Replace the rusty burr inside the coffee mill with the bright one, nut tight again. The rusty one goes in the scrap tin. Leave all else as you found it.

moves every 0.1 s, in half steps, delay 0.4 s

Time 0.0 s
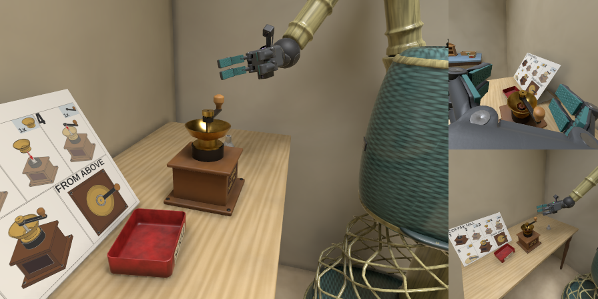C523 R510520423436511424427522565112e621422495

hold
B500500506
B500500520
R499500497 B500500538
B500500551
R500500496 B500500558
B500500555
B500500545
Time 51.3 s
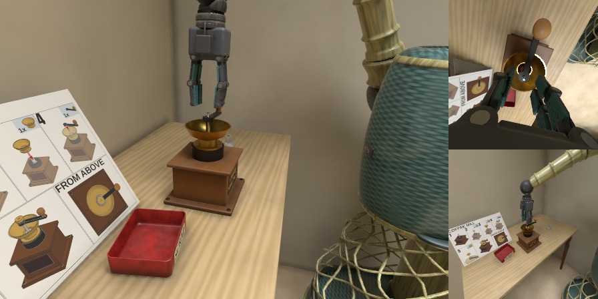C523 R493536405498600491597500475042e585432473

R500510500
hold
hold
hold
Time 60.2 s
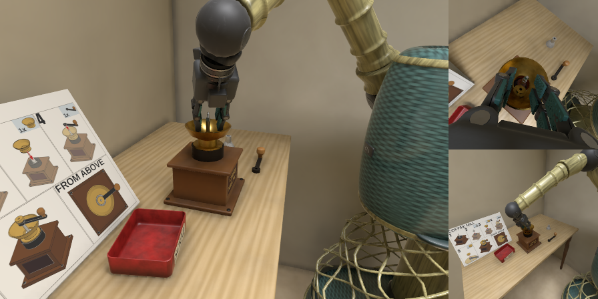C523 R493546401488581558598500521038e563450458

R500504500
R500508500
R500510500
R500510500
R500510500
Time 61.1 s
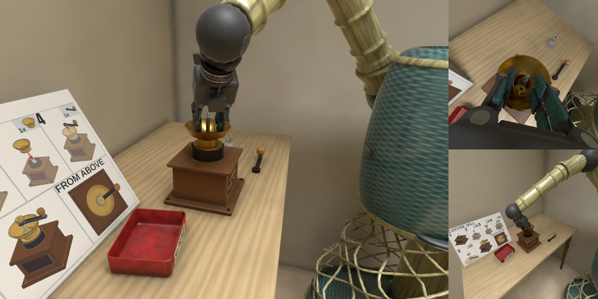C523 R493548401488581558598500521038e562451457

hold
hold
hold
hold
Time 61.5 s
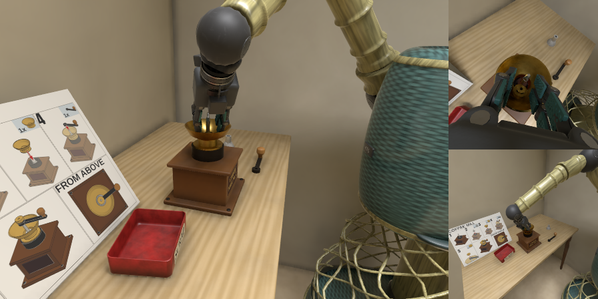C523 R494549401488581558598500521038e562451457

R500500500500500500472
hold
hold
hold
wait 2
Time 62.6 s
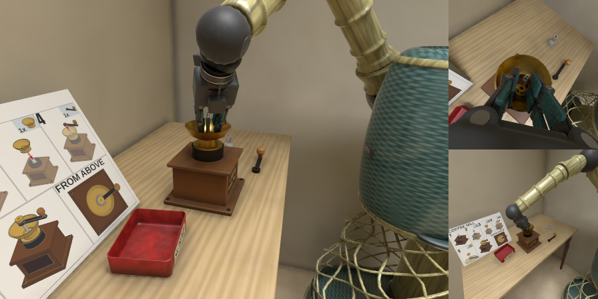C523 R493549401488581558598500521024e562451457

Re456538539
Re456540539
Re457542537
Re458544535
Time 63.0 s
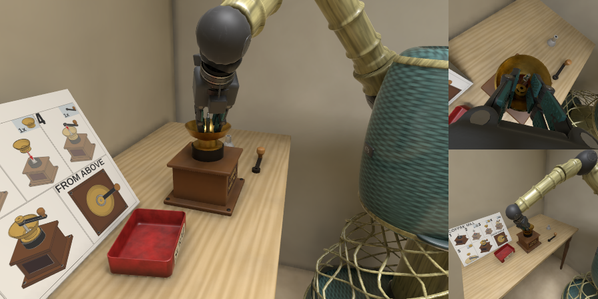C523 R493549400488581558598500521024e556455463

R501492503
R499474502
R502446501
R503422499499500502500
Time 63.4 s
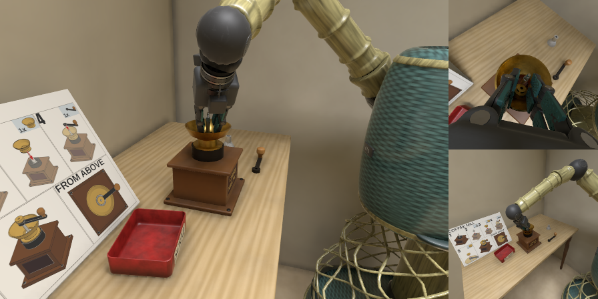C523 R493549400487581558598500521024e547463472

R510430485490510511500
R523462458474528525500e523472507
R531500442463540533500e518480509
R534532436458544535500e516484508
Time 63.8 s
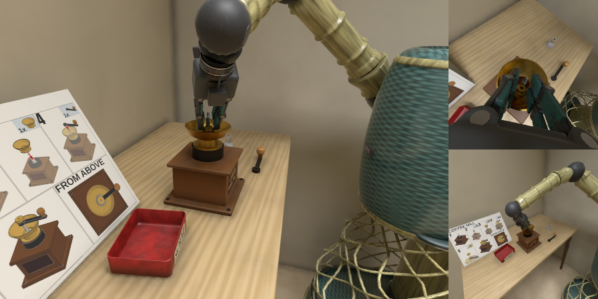C523 R493543401488581558598500521024e546464474

R536554437455546533500e512488508
R536568435452548530500e506492505
R536576435451550527500e504494502
R536580437451548523500e504496496
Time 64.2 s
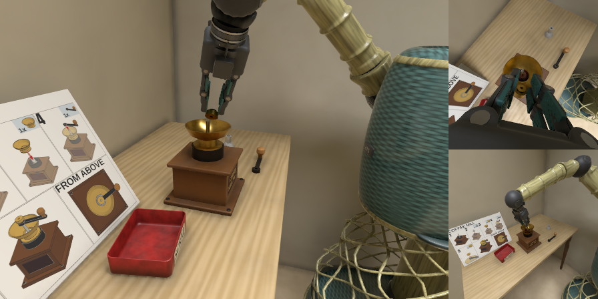C523 R497534393483587547598518502024e551458475

R536584435448548519500e506496487
R536586435447548516500e508496479
R535588439449548513500e510494467
R534590441449546508500e515494456
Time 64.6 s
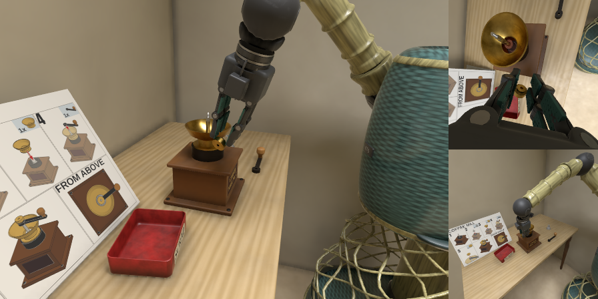C523 R504546381475593527588533465024e553456475

R529590450455538505500e519494444
R522586464467528504500e519496438
R514570480479516501500e506506452
R506552492491506500500e496514471
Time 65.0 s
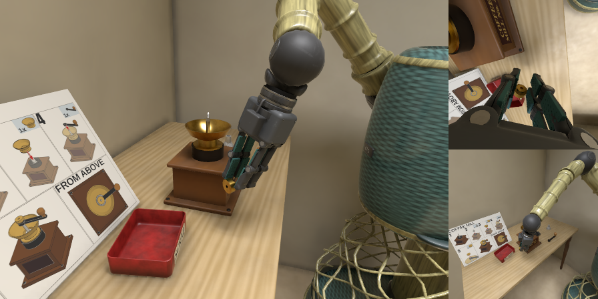C523 R511564367467594502563524426024e555454469

R502532501e495512484
R502514501e499506493
Re499500497
hold
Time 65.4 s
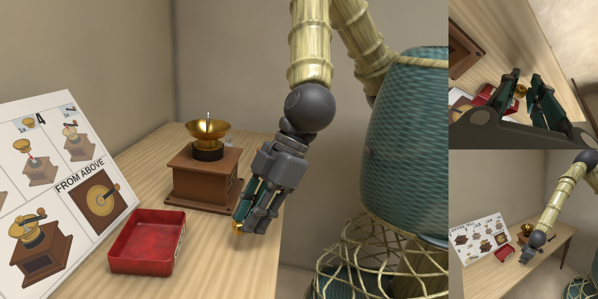C523 R517584357461591484540501408024e559454457

hold
R500504500
R500506500
R500508500
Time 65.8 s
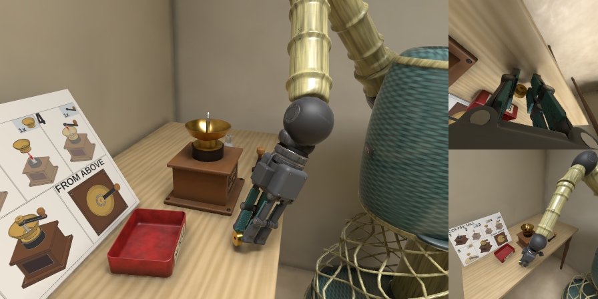C523 R517588357461591483540500408024e558456455

R500510500
R500510500
R500508500
R500508500
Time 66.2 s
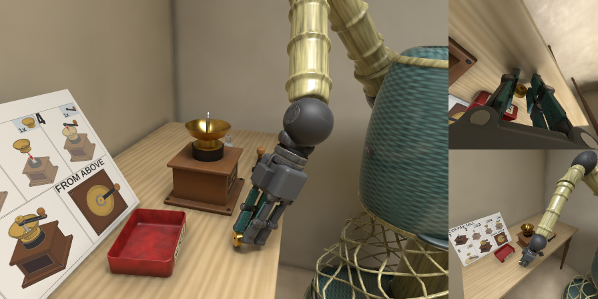C523 R517589357461591483540500408024e558456454

R500508500
R500500500
hold
hold
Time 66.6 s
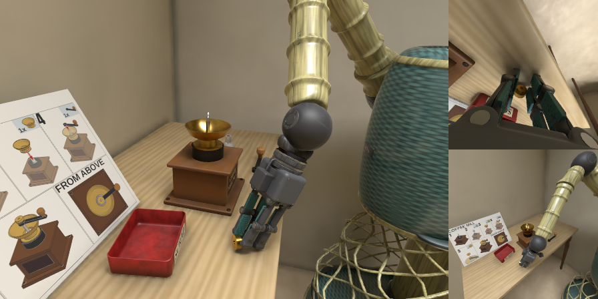C523 R517591357461591483540500408024e558457453

hold
hold
hold
R500500500500500500518
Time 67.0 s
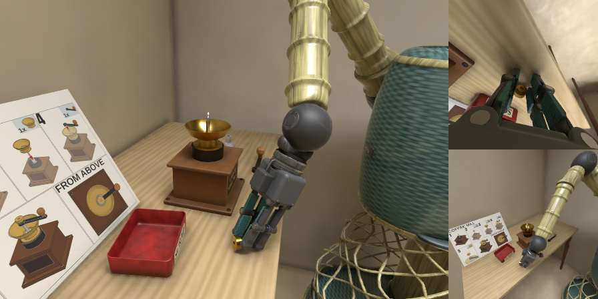C523 R517591357461591483540500408024e558456453

hold
hold
hold
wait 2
R493494496504502488500
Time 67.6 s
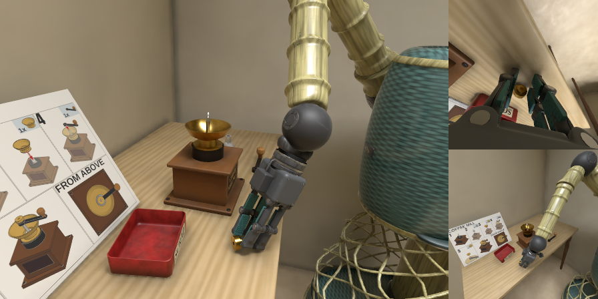C523 R517591357461591483540500408038e558456453

R484492492510502476500
R475494492513500469500
R478496491514500467500
R480496490515500465500e435582519
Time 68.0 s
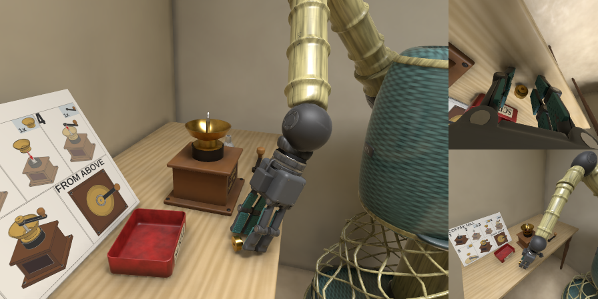C523 R517591357461591483540500408042e558456453

R478500489513500464500
R474508489513500464500
R477510488514500467500
R481510488514500471500
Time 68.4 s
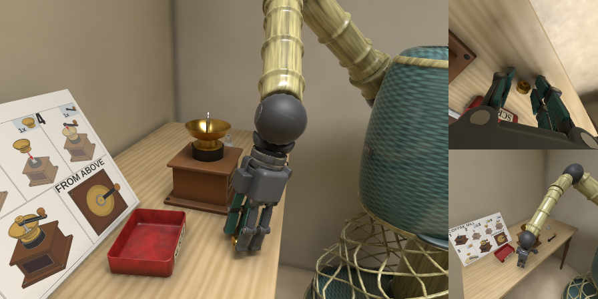C523 R513590356481598492539500408042e544469460

R484510492512500477500
R490506497505500485500
hold
hold
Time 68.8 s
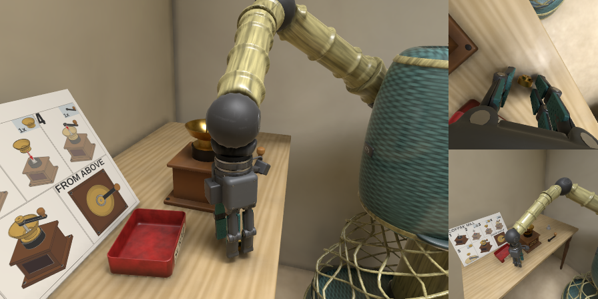C523 R508590354505600501539499408042e534486459

hold
R500500500502500501475
hold
hold
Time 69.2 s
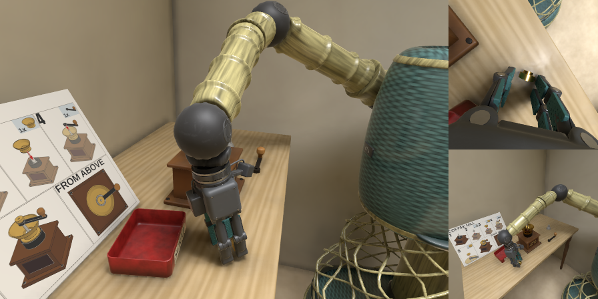C523 R505592352520598507539499408042e531494455

hold
hold
hold
Re491514509
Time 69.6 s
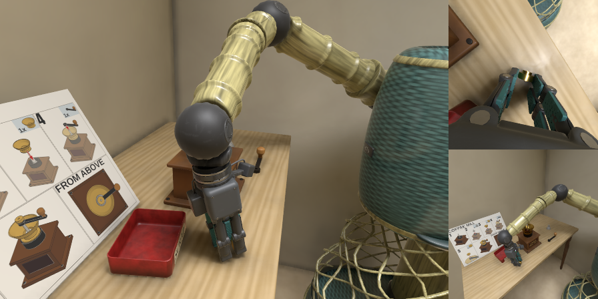C523 R506592352519598508539500408028e531494455

Re482530518
Re479540521
Re478546522
Re479548521
Re480548519
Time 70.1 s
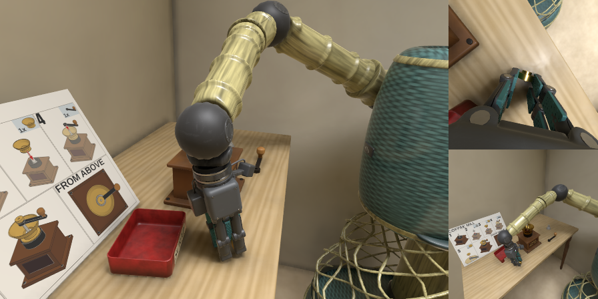C523 R506592352519598508539500408027e530495455

R500498500497500505500e484534519
R502494501493500519500e497494530
R505490503486500533500
R507486504482500540500
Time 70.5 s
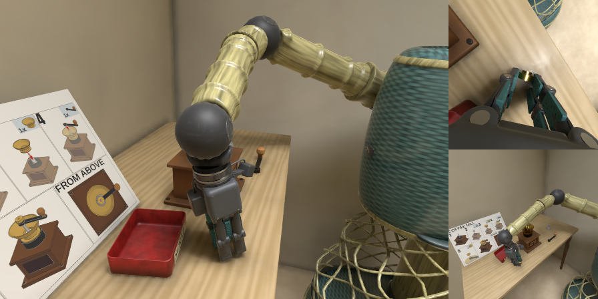C523 R506592352519598508539500408027e526504460

R508486502482500545500e524426532
R506486501481500547500e528428525
R505490503480500546500e532426516
R507490504480500546500e534430508
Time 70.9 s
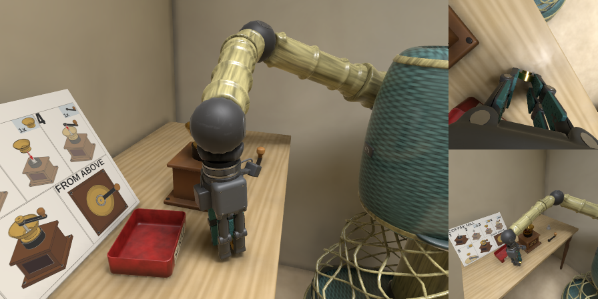C523 R506591353506600503539500408027e525504466

R509492504480500546500e526450506
R509494504482500545500e521464497
R507496504481500547500e518472487
R508496502481500547500e513482478
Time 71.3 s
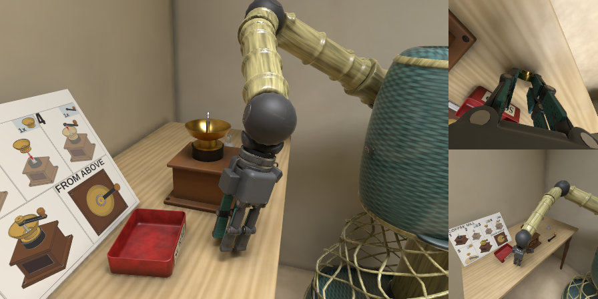C523 R507588353472595489539500408027e531488471

R508498502480500544500e505498476
R505498503483500539500
R504498502487500531500
R503498499494500517500
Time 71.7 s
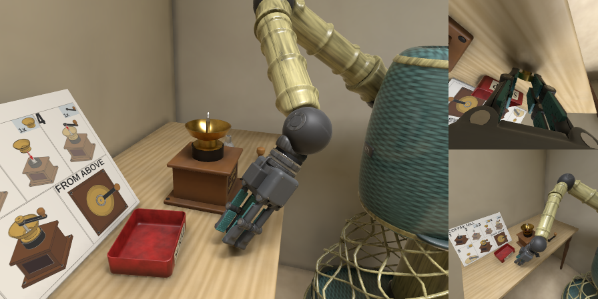C523 R508587354446581477539500408027e536479470

hold
hold
hold
R500502500
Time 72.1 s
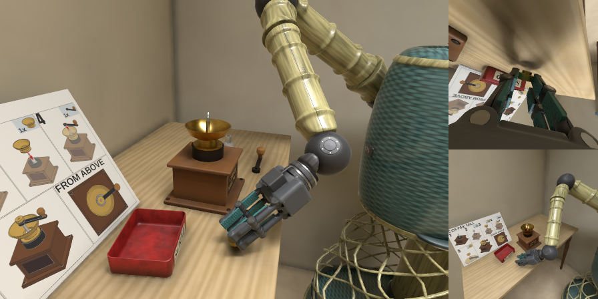C523 R510587354423555467539500408027e536480465

R500506500
R500510500
R500510500
R500510500
R500510500
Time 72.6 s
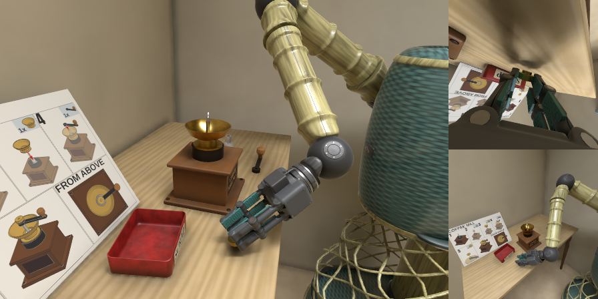C523 R510587354422553467539500408027e536480465

R500510500
R500510500498500499500
R500500500500500500500
hold
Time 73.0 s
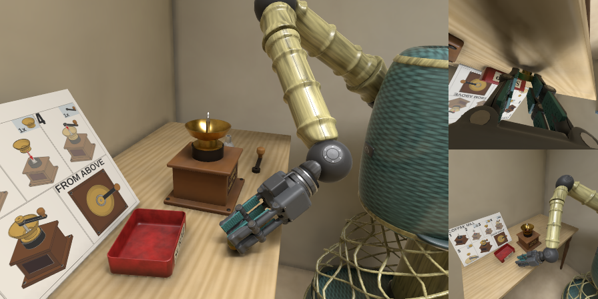C523 R510589354422553467539500408027e535481464

hold
hold
hold
hold
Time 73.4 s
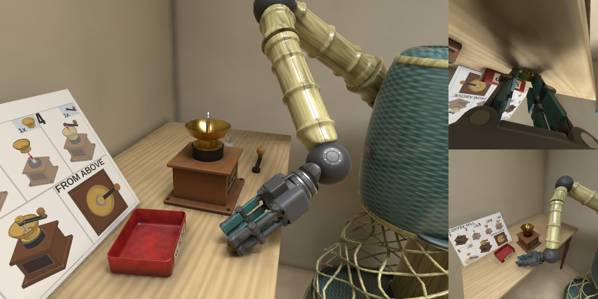C523 R510590355422552466539500408027e535482464

R502498501498500499515
hold
R500500500
hold
hold
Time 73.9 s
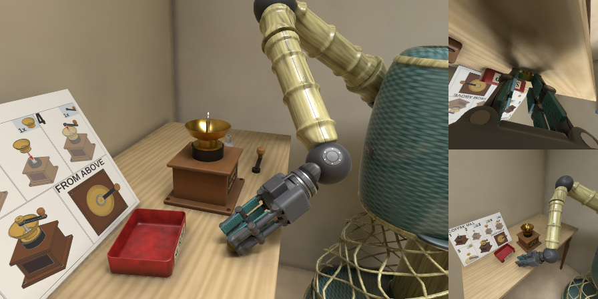C523 R510590354422553467539500408027e535482464

hold
hold
hold
hold
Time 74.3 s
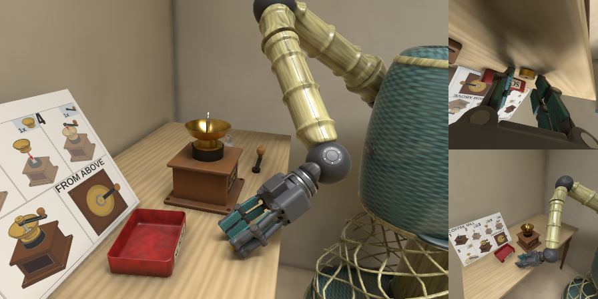C523 R510590354422553466539499408042e535482464

R500496500
R500478500
R501456503504498500500
R501436507521490503500
R499426515538480508500
R501432521554470509500
R501448525563462509500
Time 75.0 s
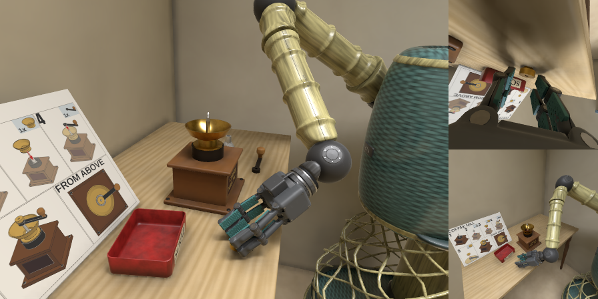C523 R510589354422553466539500408042e535481465

R498456526566460510500
R498458526565458508500e584422488
R501460525564458505500e576436495
R498462526560458505500e569448496
